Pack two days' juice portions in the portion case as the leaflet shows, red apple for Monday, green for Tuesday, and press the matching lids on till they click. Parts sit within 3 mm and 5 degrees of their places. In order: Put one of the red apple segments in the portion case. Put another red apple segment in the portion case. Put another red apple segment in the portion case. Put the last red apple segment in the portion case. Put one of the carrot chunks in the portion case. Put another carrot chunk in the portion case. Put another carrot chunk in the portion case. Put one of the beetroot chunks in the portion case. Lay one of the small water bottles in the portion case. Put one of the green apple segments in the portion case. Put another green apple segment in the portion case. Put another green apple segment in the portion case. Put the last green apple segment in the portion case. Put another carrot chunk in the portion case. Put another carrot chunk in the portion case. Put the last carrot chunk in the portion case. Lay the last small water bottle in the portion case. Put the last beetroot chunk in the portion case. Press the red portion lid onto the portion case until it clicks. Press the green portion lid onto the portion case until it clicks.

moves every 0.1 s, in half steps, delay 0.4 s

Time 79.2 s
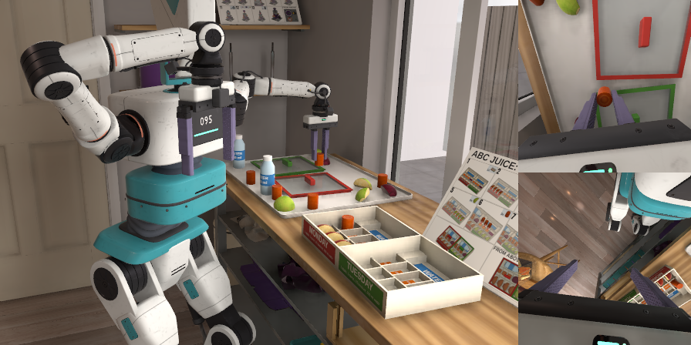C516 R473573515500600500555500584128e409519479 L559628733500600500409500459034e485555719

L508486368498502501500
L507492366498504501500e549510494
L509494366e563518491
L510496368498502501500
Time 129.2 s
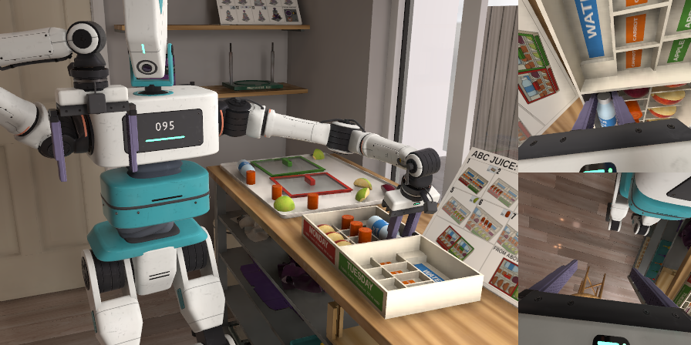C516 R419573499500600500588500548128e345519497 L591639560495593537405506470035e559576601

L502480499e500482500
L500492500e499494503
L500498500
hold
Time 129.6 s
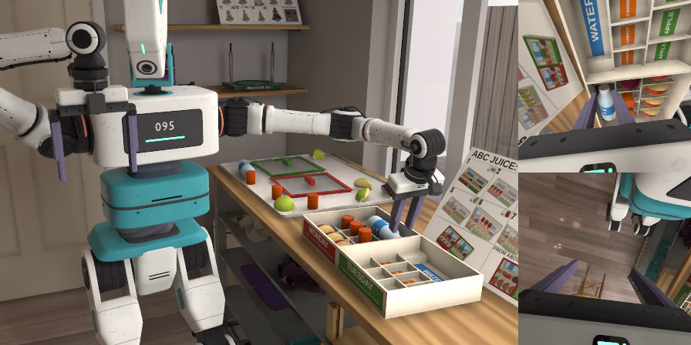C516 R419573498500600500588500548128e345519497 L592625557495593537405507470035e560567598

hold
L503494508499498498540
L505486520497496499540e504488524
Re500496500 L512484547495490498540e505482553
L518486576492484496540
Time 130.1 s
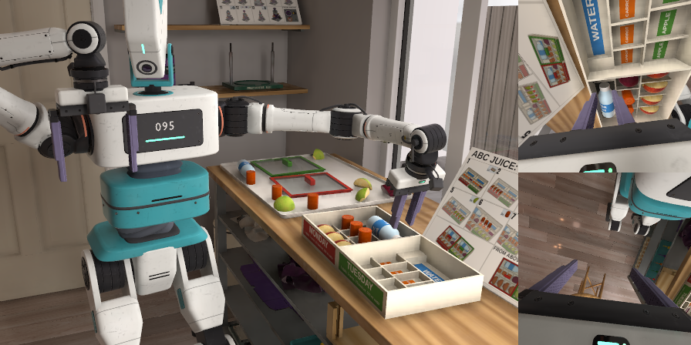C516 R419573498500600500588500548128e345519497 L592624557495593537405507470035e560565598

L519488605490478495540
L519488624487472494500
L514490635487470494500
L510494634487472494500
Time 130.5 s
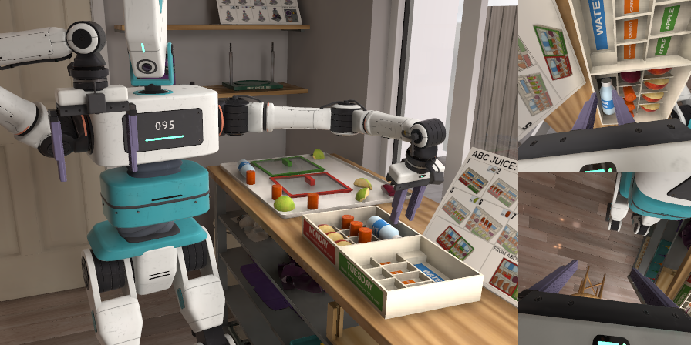C516 R419573498500600500588500548128e345518497 L593621562495593535406507466037e560563604

L504498634489472493500
L500498635489470493500
L492500636487470494500e433504606
L487506635487470494500e426508597
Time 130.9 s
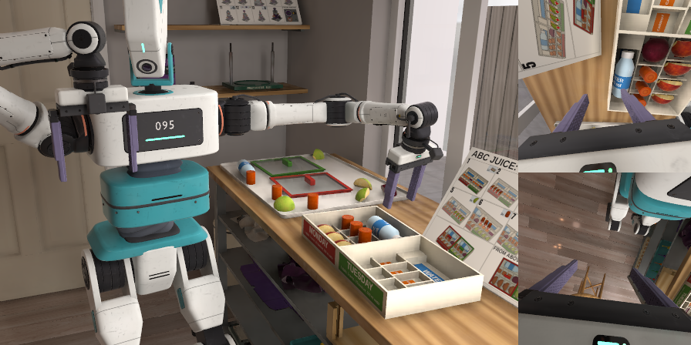C516 R419573499500600500588500548128e345518497 L597619585493596527414508450077e558563631

L482510633489470493500e417502585
L477512630489470493500e415502578
L474520621489472493500e415506567
L473530606491474492500e422512550
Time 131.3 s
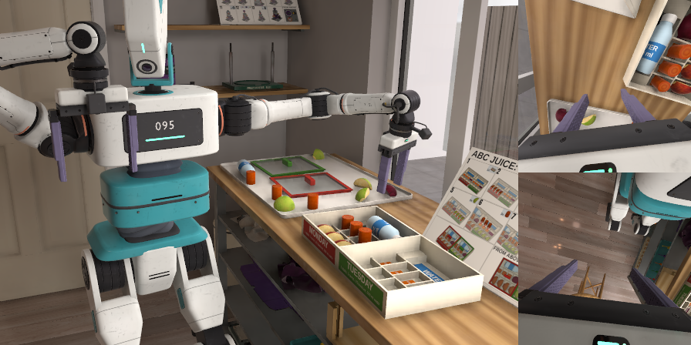C516 R419573498500600500588500548128e345519497 L597619618494599514429506430077e545563657

L479536575494480496500e443514532
L487536542497488497500e468512517
L494526519e486506507
L498512507e496504501
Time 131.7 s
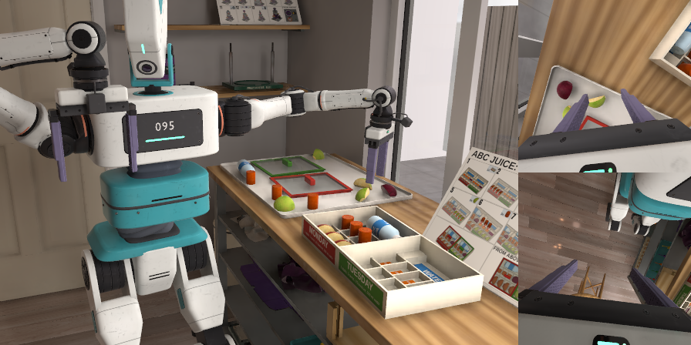C516 R419573498500600500588500548128e345519497 L593621644497600505445502416077e526564674

L501504502500500500500
L500502500
hold
hold
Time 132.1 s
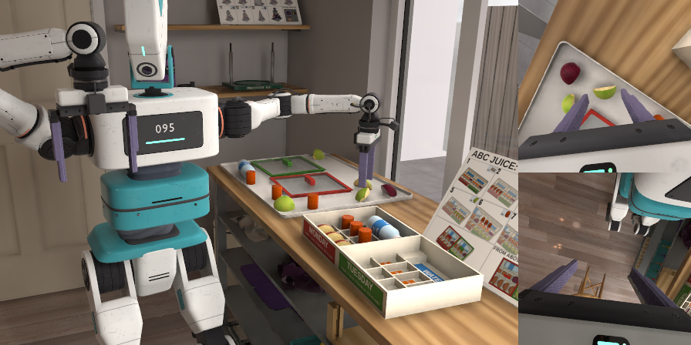C516 R419573499500600500588500548128e345519497 L589629658500600500457500410077e517567679

L499508498
L499520498
L500528500
L500532500
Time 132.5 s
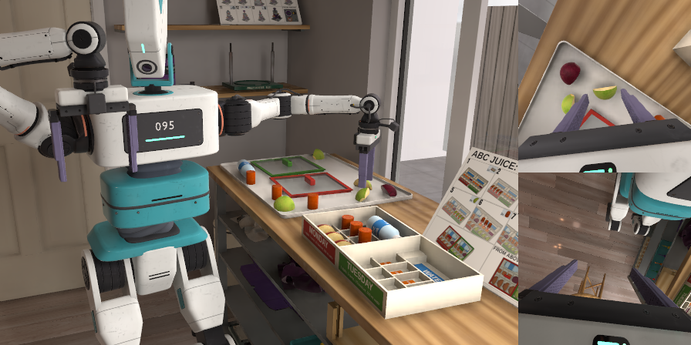C516 R419573498500600500588500548128e345518497 L589629659500600500456500410077e517567679

L500532500
L500528500
L500518500
L500510500
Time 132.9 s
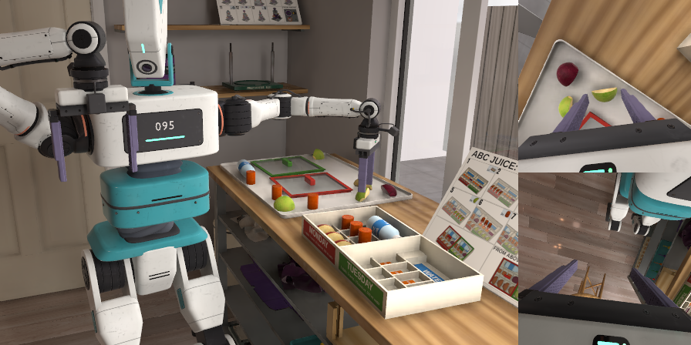C516 R419573498500600500588500548128e345518497 L589634658500600500456500410077e517567679

hold
hold
hold
L500500500500500500486
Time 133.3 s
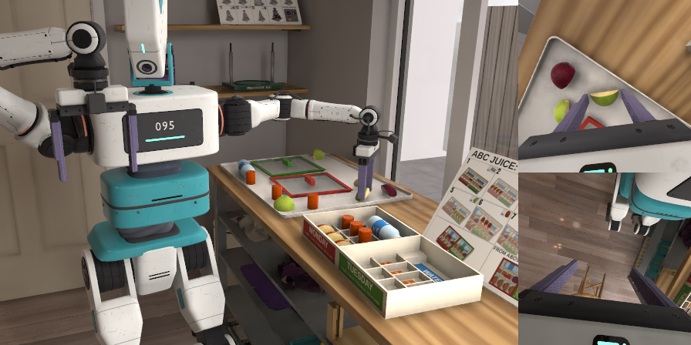C516 R419573498500600500588500548128e345518497 L589639658500600500456500410077e517568679

hold
hold
hold
hold
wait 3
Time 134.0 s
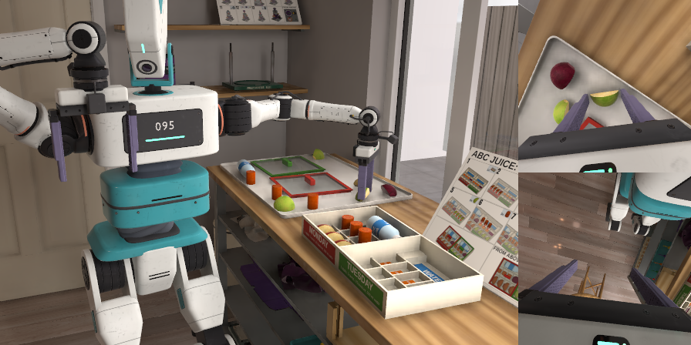C516 R419573498500600500588500548128e345518497 L589640658500600500456500410076e517568679

L500492500e500504500
L500478500e500502500
L499450496e502494499
L498426488500502500500
L492418465500506500500
L486424435501512502500e517470494
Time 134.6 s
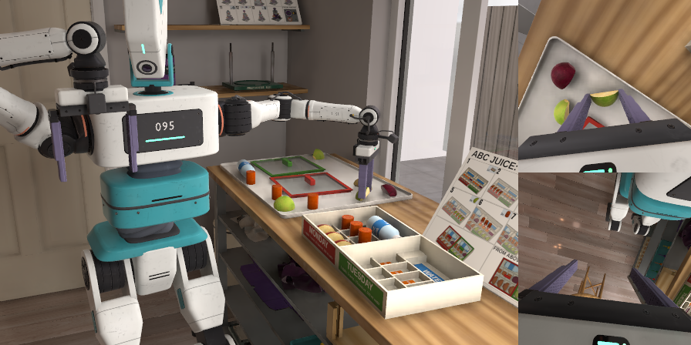C516 R419573499500600500588500548128e345519497 L589638658500600500456500410067e517569679

L482446403501516502500e525468485
L479470376498520501500e537480479
L476484367498522501500e547496471
L475488365498522501500e555502464
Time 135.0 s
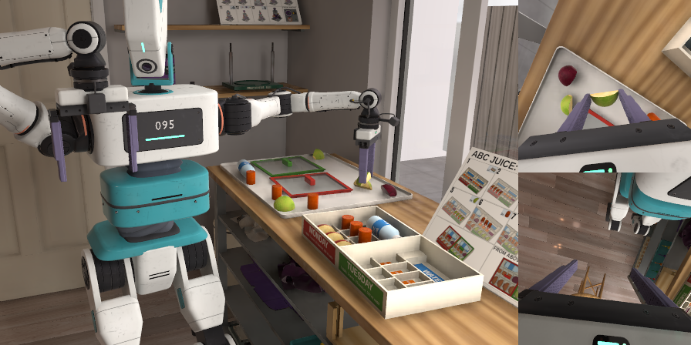C516 R419573499500600500588500548128e345518497 L589625655501600500455500411067e518566679

L475492365498522501500e561502456
L475494365498522501500e566500446
L475496365500524500500e570502434
L474498363500524500500
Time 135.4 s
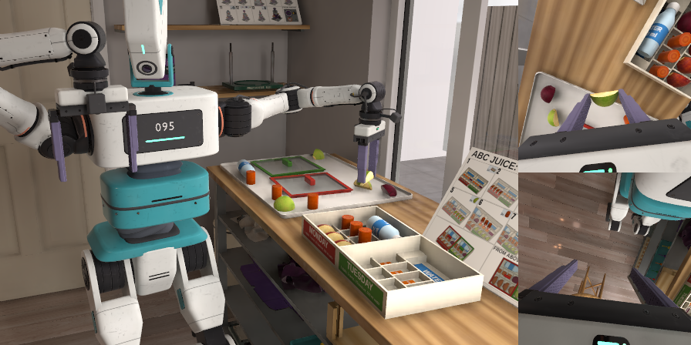C516 R419573498500600500588500548128e345519497 L584616629500600500442500418067e525561675

L474502363498522501500
L475502365498522501500
L475506365498522501500
L475508365498522501500e550506388
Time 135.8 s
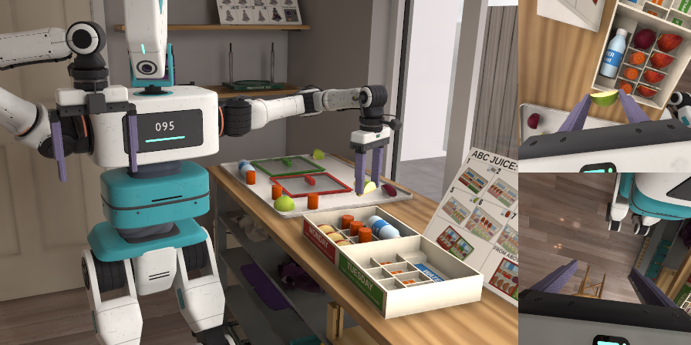C516 R419573499500600500588500548128e345519497 L577615596500600501427501432067e540561662

Re500496500 L475510365497524499500e538500383
L476512367497524499500
L478518374497520499500
L480524391498518501500
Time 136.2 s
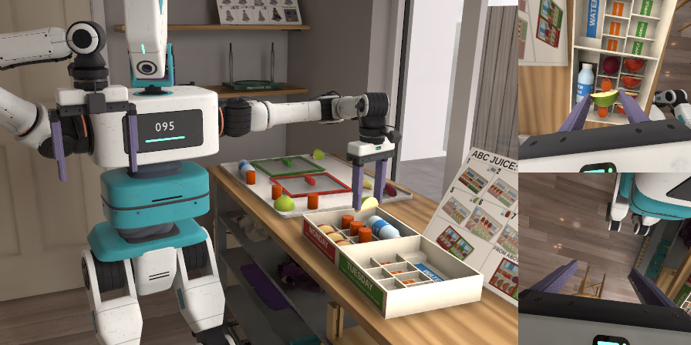C516 R419573499500600500588500548128e345519497 L571616565499600501416500445067e554563640

L487524424498514501500
L493522456497508499500
L497514480
L501506496
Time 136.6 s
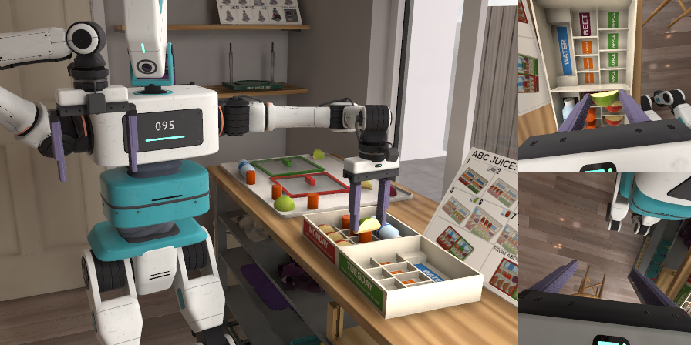C516 R419573498500600500588500548128e345518497 L566619537499600500409500460067e561564613

hold
hold
hold
L500512500502500499500
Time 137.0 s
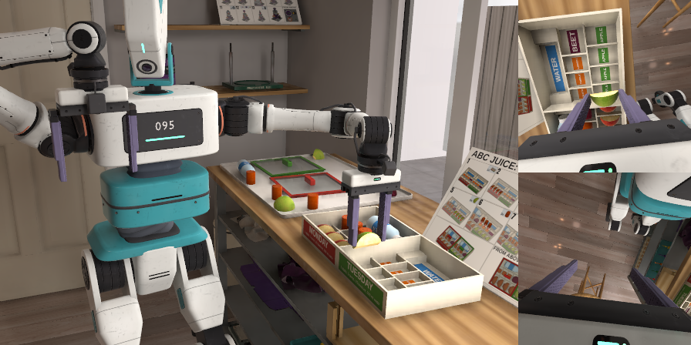C516 R419573498500600500588500548128e345518497 L564623528500600500406500465067e560566603

L498528501
L498544501
L500552500
L500550500
L497540499
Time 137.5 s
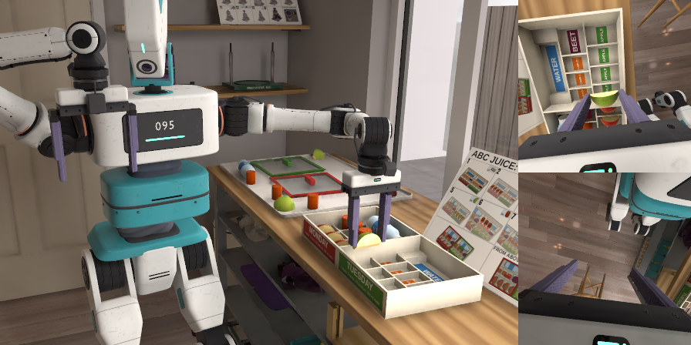C516 R419573498500600500588500548128e345518497 L564623528500600500406500465067e560566603

L497526499
L498516501
L500506500
hold
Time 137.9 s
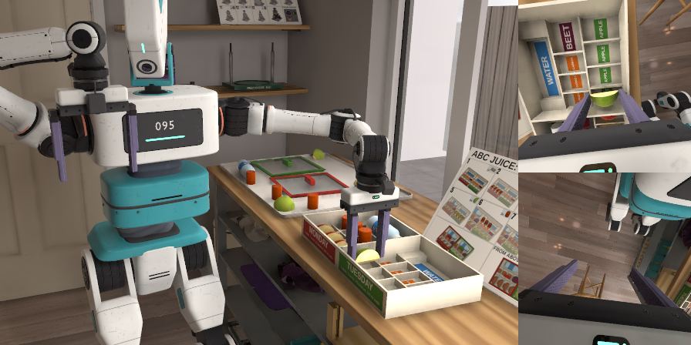C516 R419573498500600500588500548128e345518497 L564635528500600500406500465067e560570603

hold
L500500500500500500510
L500500500500500500503
L500496500
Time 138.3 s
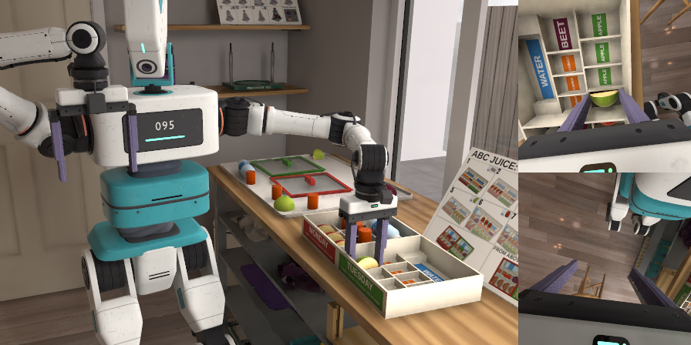C516 R419573498500600500588500548128e345518497 L563639528500600500406500465067e560571603

L500490500
L500490500
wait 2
L500500500
hold
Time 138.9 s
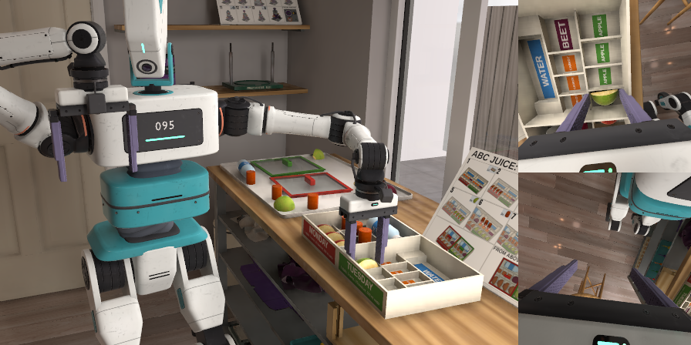C516 R419573498500600500588500548128e345518497 L564638528500600500406500465070e560571603

hold
L500500500500500500488
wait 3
L500500500
hold
hold
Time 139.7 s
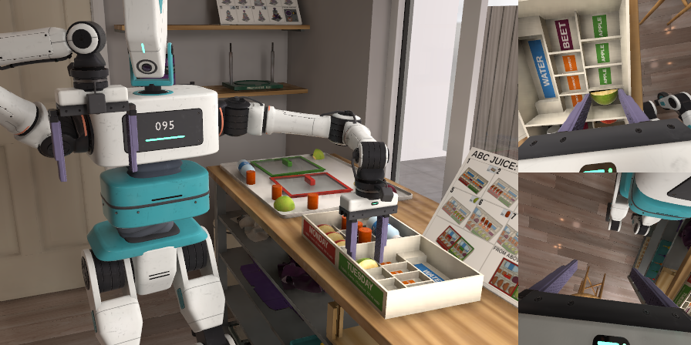C516 R419573498500600500588500548128e345518497 L564637528500600500406500465065e560571603

L497500499
L495500498
L492500496
L493500498
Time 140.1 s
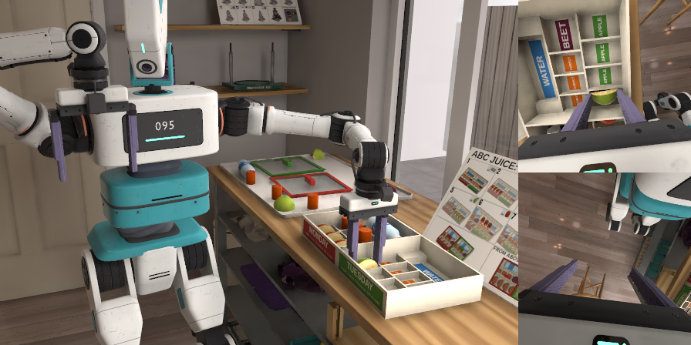C516 R419573498500600500588500548128e345518497 L564637528500600500406500465058e560571603

L496500499
L498496501
L498486501
L500468500e502480499
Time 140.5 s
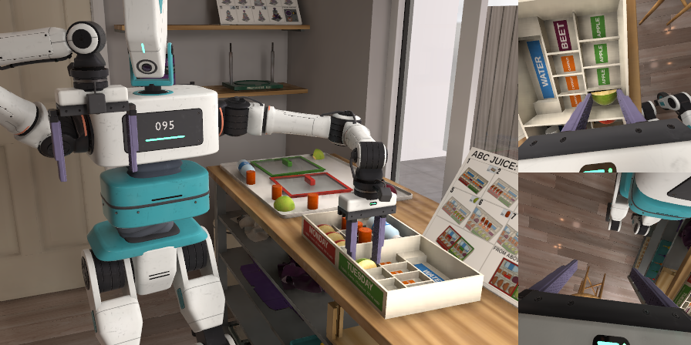C516 R419573498500600500588500548128e345518497 L562637528500600500406500465058e560571603

L500448500e502474499
L501444502500502500500e501484502
L503460508e501490502
L507478525500504500500
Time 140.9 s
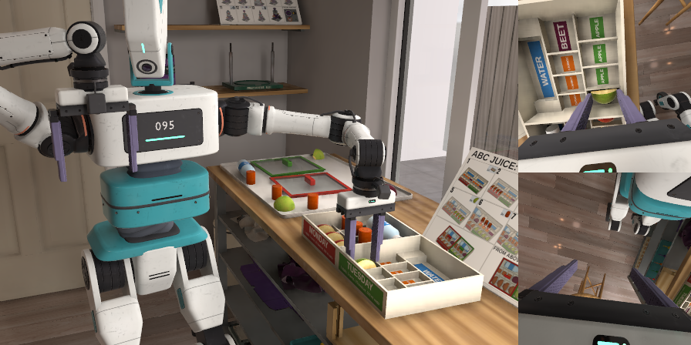C516 R419573498500600500588500548128e345518497 L562635528500600500406500465058e560570603

L510484554500510500500
L516486585500516500500
L521486611500522500500
L524486627500526500500
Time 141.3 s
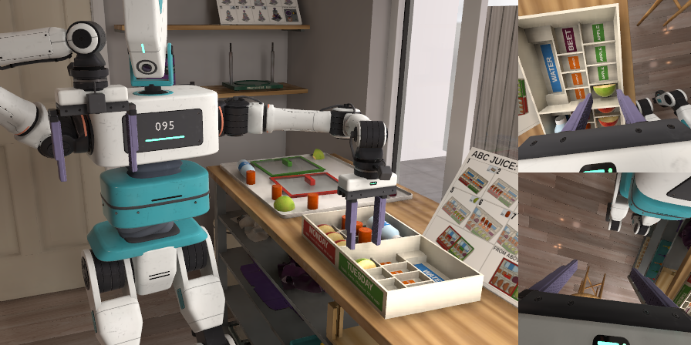C516 R419573499500600500588500548128e345518497 L562625528500600500406500466058e560566603

L526488633503526501500
L524492633503526501500
L524492633503526501500
L525494635503526501500
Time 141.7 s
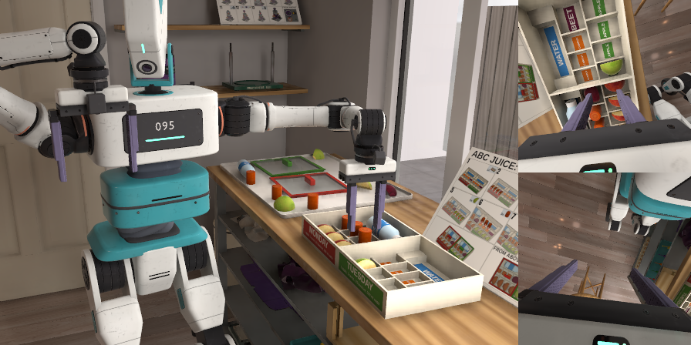C516 R419573498500600500588500548128e345518497 L566622549501600499402501479058e560565621

L527496635500526500500e434496597
L527498635500526500500e428498586
L524498633503526501500e430498573
L524500633503526501500e433496559
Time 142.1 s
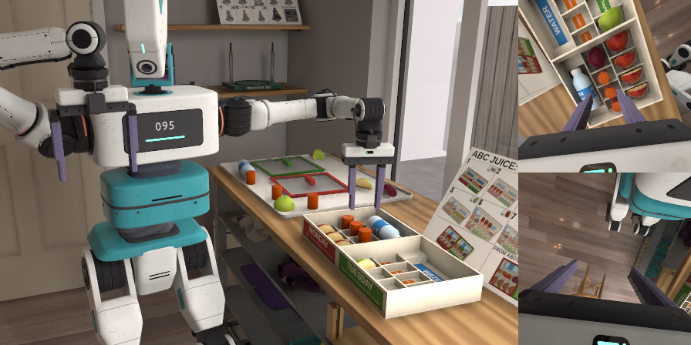C516 R419573498500600500588500548128e345518497 L571620575500600500400500497058e551562647

L527502635502526499500e437500549
L527502635502526499500e440502542
L526504633502528499500e446500533
L526506633502528499500e454502526
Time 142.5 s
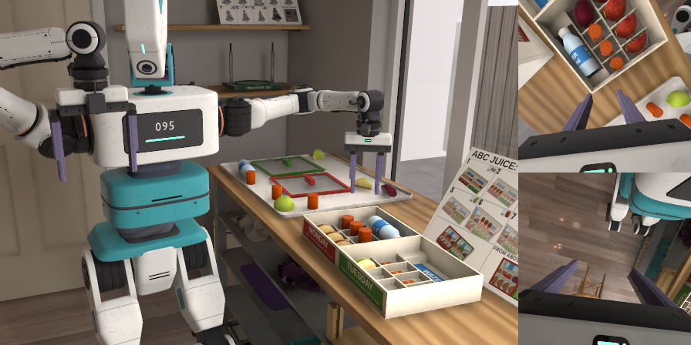C516 R419573499500600500588500548128e345518497 L578619609500600499402500519058e535561667

L525508635502526499500e464502519
L527510635502526499500e479500512
Re502506499 L526512633502528499500e491498505
L526516624502526499500
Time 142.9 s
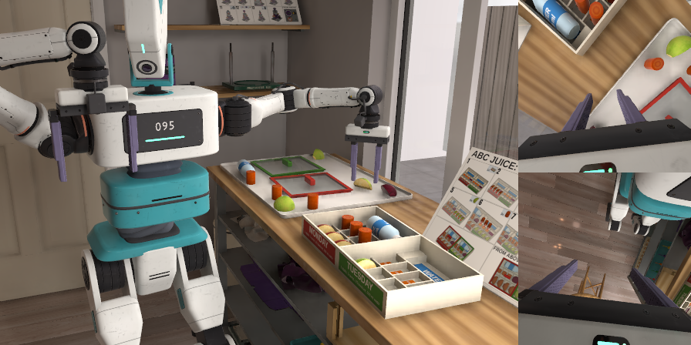C516 R419573498500600500588500548128e345518497 L584620639500600499408500539058e521561677

L524522614502524499500
L520526590504518499500
L514528559504512499500
L510522528
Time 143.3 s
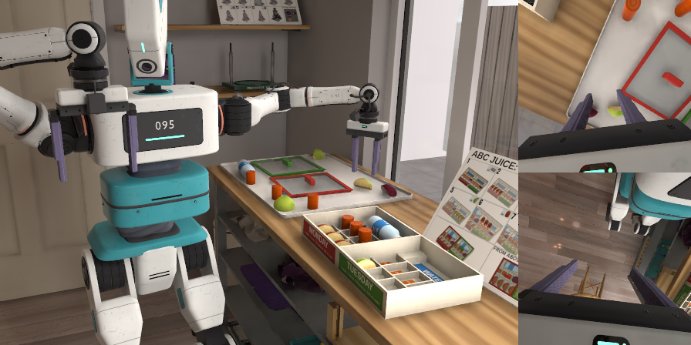C516 R419573499500600500588500548128e345518497 L590623669500600499417500556058e516562680

L505512509502502499500
L503506501
Le498508501
hold
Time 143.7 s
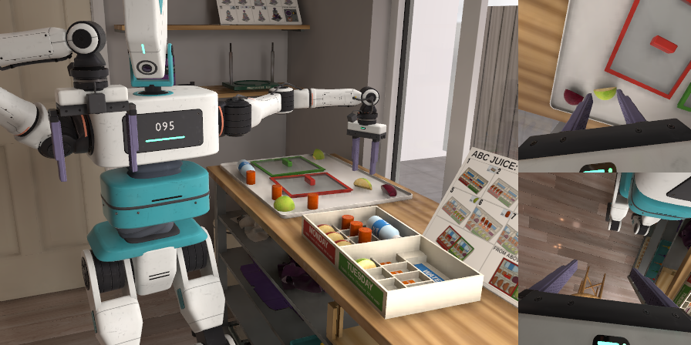C516 R419573499500600500588500548128e345519497 L593628686500600499424500565058e518562679

hold
hold
L499504498500500500519
L499508498
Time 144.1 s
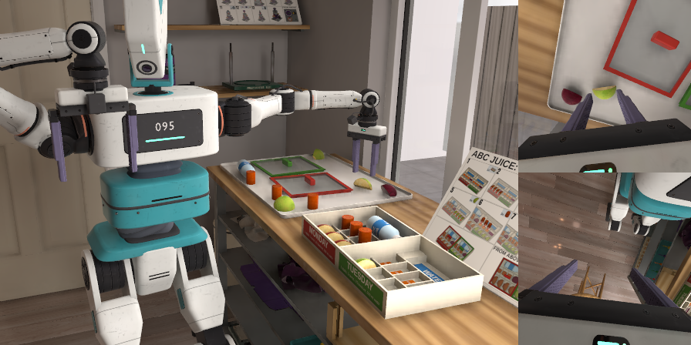C516 R419573498500600500588500548128e345519497 L594629686500600500425500566058e519563678

L501510497
L502512499500502500500
L502522499
L500532500
L500534500
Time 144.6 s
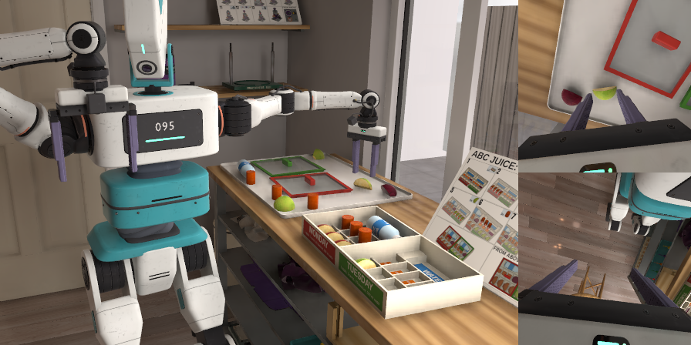C516 R419573498500600500588500548128e345519497 L594630686500600500425500566058e519564678

L500528500
L499518498
L500510500
hold
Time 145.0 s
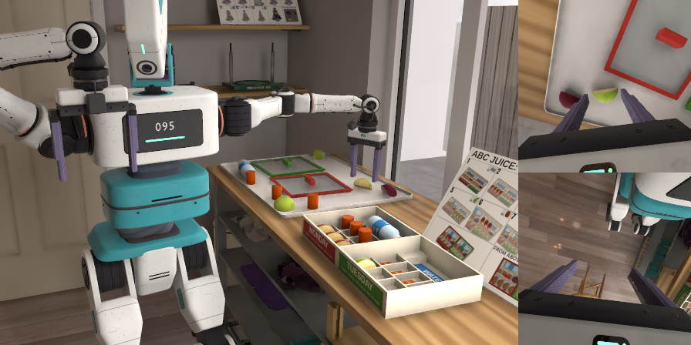C516 R419573498500600500588500548128e345519497 L594635686500600500425500567077e519565678

hold
hold
L499500498500500500487
hold
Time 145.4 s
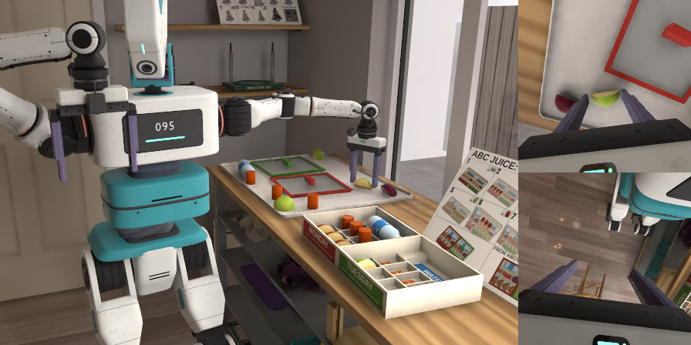C516 R419573498500600500588500548128e345519497 L594640686500600500425500567077e519567678

L500500500
hold
hold
hold
hold
